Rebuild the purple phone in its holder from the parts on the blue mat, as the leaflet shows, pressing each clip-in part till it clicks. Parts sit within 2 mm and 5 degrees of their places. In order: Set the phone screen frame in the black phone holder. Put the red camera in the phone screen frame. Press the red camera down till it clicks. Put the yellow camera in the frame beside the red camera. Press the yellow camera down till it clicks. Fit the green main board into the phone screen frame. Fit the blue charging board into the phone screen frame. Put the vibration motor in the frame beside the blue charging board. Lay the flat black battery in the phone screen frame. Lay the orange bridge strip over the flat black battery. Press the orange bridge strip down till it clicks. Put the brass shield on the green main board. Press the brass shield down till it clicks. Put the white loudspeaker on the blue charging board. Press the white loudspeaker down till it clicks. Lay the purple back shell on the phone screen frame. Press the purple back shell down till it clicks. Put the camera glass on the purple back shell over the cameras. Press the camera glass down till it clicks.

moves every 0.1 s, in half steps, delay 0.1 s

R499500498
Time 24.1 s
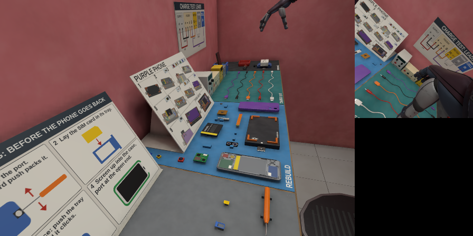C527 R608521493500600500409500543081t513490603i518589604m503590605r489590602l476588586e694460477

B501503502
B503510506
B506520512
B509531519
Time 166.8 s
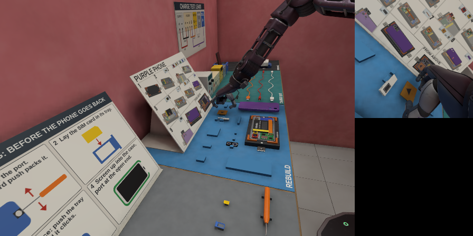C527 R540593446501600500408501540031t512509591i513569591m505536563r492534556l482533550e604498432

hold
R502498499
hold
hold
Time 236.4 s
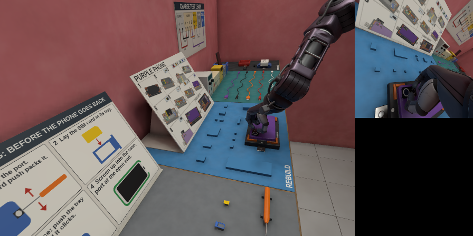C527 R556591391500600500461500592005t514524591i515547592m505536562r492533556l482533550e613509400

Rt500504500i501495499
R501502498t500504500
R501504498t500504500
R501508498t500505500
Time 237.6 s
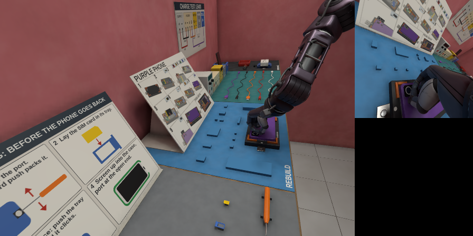C527 R556593391499600501461499592000t514534588i516543589m505536562r492533555l482533550e610508399

R502512501i504481487m500500497r500500497l501500498
R502496501t504521487m500500497
R502488501r500500498l501500498
R502482499t505521485i505481484m500500497r500500498l500500498
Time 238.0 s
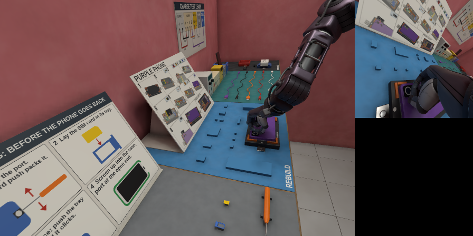C527 R556593391500600500461500592000t514534589i516542590m506537557r492533552l483533547e612509400

R502484494t505522483i505480482r500500498l500500498
Rm500500498r500500498l500500498
Rt505523483m500500498r500501498l500501498
Rt505521485i505482484m500501498
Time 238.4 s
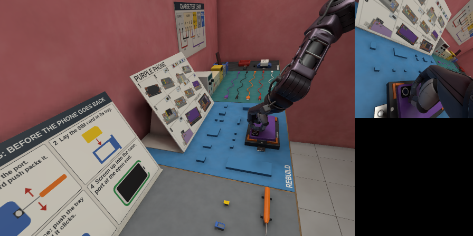C527 R556590391500600500461500592000t514535590i516541591m506537555r492533550l483533545e613509400

Rt504519486i504483486r499501499
Rt503515490i503487490m500501498r499501498l500501499
Rt503511492i503490492m500500498l500501498
Rt502508494i502493494m500500498r500501498
Rt501505497i501496497m500501498r500501498
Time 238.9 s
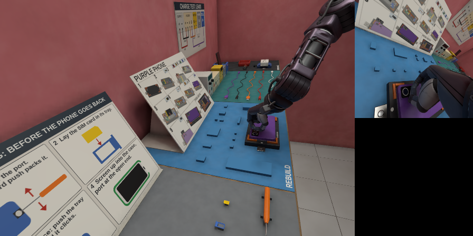C527 R556591391500600500461500592000t514535590i516542591m506538552r491535547l482534542e613509400

R501494496t501502498i501499498m500501498l500500499
R504478493t500495500i500506500m500499502r500499501l500500501
R505464489t499484502i498518502m500498507r500499505l501499504
R508466486t499479501i498524501m500498511r500499509l501498508
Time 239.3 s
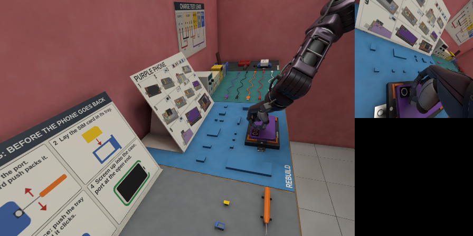C527 R557587390500600500461500592001t514530590i516549591m506537553r492534547l482534543e616509401

R509476484t499482500i497519500e507492504
R509480484m500500505
R509482484m500501503r500500502
R509480484t500499500i499500500l500500501
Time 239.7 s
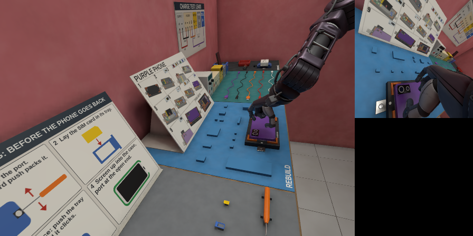C527 R558583388500600500461500592027t513512591i513567591m506536561r492534554l482533549e617508401

R509482484i500499500
R510482480
R508484477
R511488476t500501500i500499500
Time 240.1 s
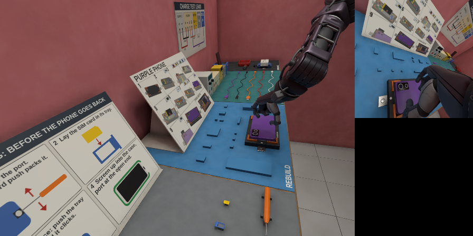C527 R560579385500600500461500592027t513512591i513566591m506537563r492534555l482533550e616504401

R511488474e476468491
R513488475
R511488474e467452484
R511488474e467454484
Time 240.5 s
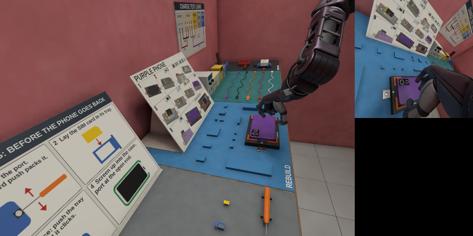C527 R563576380500600500461500592026t513513591i513566591m506537563r492534555l482533550e611495399

R513486468e464456481
R521480454e454450472
R531480442e442446461
R528484444e443452459
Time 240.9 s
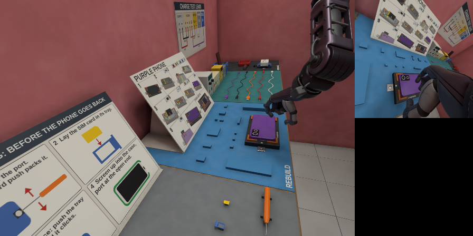C527 R566573373500600501461500592026t513513591i513566591m506537563r492534555l482533550e605488396

R520490458e454468464
R511496476e474482480
hold
R502500499
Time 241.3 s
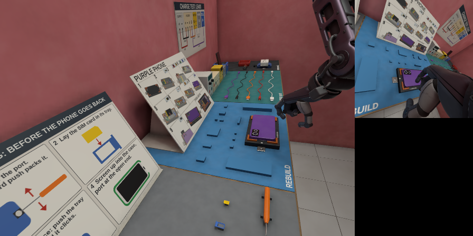C527 R570572366500600501461500592026t513513591i513566591m506537563r492534555l482533550e595481389

hold
hold
hold
hold
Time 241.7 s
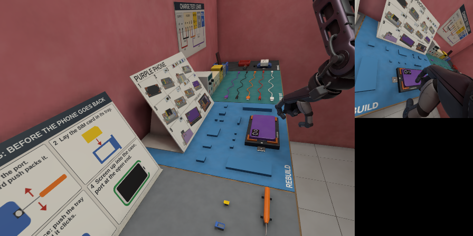C527 R570572366500600500461500592026t513513591i513566591m506537563r492534555l482533550e595481389

hold
hold
hold
hold
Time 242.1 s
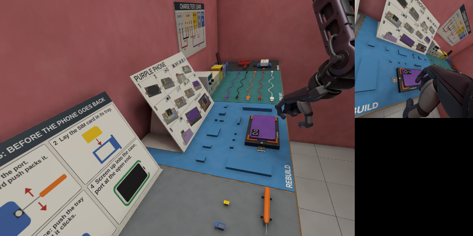C527 R570572366500600500461500592026t513513591i513566591m506537563r492534555l482533550e595481389

hold
hold
hold
hold
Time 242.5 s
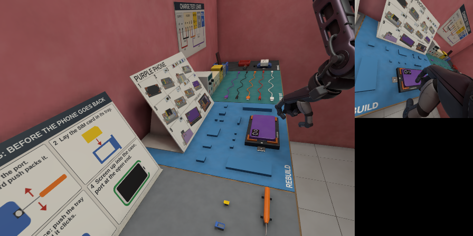C527 R570572366500600500461500592026t513513591i513566591m506537563r492534555l482533550e595481389

done
